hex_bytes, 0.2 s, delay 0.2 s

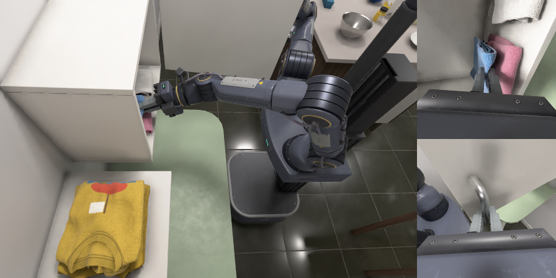R 272 564 735, -40 57 -71, -87 0 49, 12. L -160 581 451, -92 37 -12, 37 93 5, 8. Base. Camera 1735, 8 85 52, 100 -9 0

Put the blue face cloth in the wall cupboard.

800800800800800800FFF8047F68017F37FF807F36800800800
